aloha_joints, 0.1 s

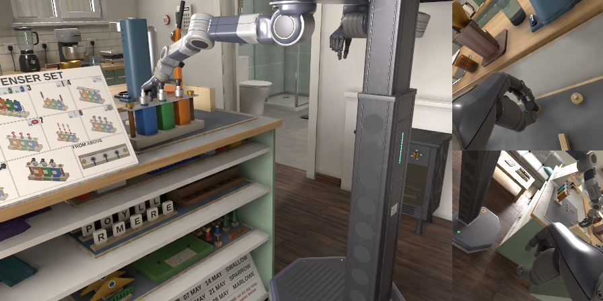R joints 102 89 -74 88 127 -112 -93, 270 -439 1094, 0 0 -100, -4 100 0, 18, tips 15 24 124, 15 70 126, 7 43 74, -10 40 66, -21 39 59. L joints 11 86 -121 26 92 -43 41, 763 225 924, 0 0 -100, -96 -27 0, 16, tips 16 -31 124, 24 -63 125, 6 -62 126, -10 -41 63, -21 -39 57. Torso joints 613. Base. Camera -574 1143 1247, 67 -67 -32, -71 -70 -3
[0.198, 1.509, -2.104, 0.456, 1.608, -0.745, 0.714, 0.17, 0.016, -0.031, 0.124, 0.024, -0.063, 0.125, 0.006, -0.062, 0.126, -0.010, -0.041, 0.063, -0.021, -0.039, 0.057, 1.772, 1.545, -1.298, 1.534, 2.209, -1.957, -1.631, 0.19, 0.015, 0.024, 0.124, 0.015, 0.070, 0.126, 0.007, 0.043, 0.074, -0.010, 0.040, 0.066, -0.021, 0.039, 0.059, 0.613, 0.000, 0.000, 0.000]

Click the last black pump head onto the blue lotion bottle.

[0.234, 1.558, -2.102, 0.520, 1.621, -0.760, 0.700, 0.01, 0.017, -0.051, 0.117, 0.022, -0.052, 0.122, 0.005, -0.050, 0.121, -0.010, -0.041, 0.061, -0.020, -0.039, 0.056, 1.773, 1.546, -1.297, 1.535, 2.209, -1.957, -1.630, 0.19, 0.015, 0.024, 0.124, 0.015, 0.071, 0.126, 0.007, 0.043, 0.075, -0.010, 0.040, 0.066, -0.021, 0.039, 0.059, 0.613, 0.000, 0.000, 0.000]
